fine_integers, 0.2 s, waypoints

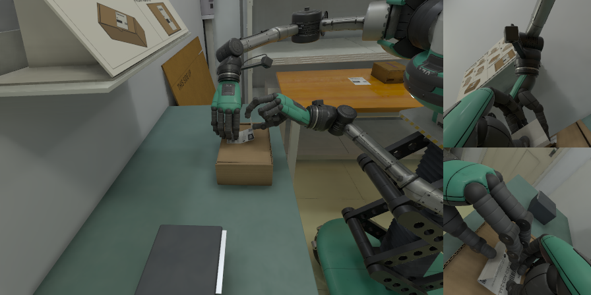R 567 -14 879, 2 1 -100, 3 100 1, 15, tips 15 32 124, 21 62 125, 4 62 125, -13 62 122, -28 65 109. L 514 -14 918, 89 0 -46, -46 -1 -89, 26, tips 15 -26 124, 24 -67 125, 7 -68 125, -10 -40 66, -21 -39 60. Base. Camera 534 565 1201, 10 -84 -54, -99 -8 -7
56722,-1374,87943,512,31249,163,1518,1506,3174,12373,2081,6201,12520,375,6183,12505,-1288,6237,12197,-2769,6489,10932,51412,-1413,91804,-15623,15378,-9516,2611,1516,-2628,12419,2359,-6718,12521,668,-6761,12479,-969,-4023,6566,-2143,-3886,5961,0,0,0

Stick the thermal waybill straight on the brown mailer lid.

56786,-1660,86839,483,31304,167,156,1606,4474,12073,2081,5701,12320,375,5783,12405,-1289,6230,12199,-2768,6478,10931,51517,-1371,91667,-15635,15398,-9490,2609,1405,-2686,12404,2357,-6722,12520,665,-6767,12476,-975,-4019,6530,-2160,-3884,5933,2,2,1
